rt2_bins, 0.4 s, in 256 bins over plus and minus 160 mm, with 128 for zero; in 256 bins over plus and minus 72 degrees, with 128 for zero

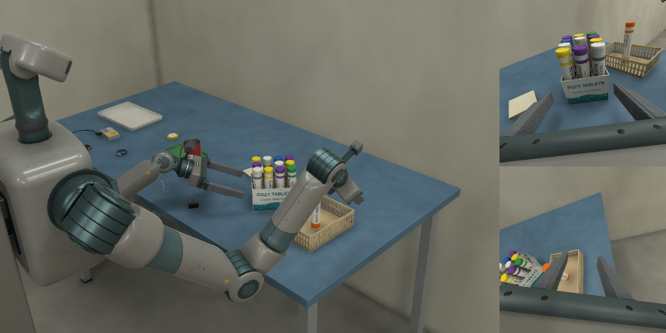R 779 -230 211, 69 31 -66, -3 -89 -45, 62. L 711 198 72, 76 -54 -37, -58 -82 0, 128. Camera -250 -1165 1035, 52 71 -48, 79 -61 -4

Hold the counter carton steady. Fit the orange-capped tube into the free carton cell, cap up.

0 124 190 125 106 128 148 132 128 128 128 128 128 128 0
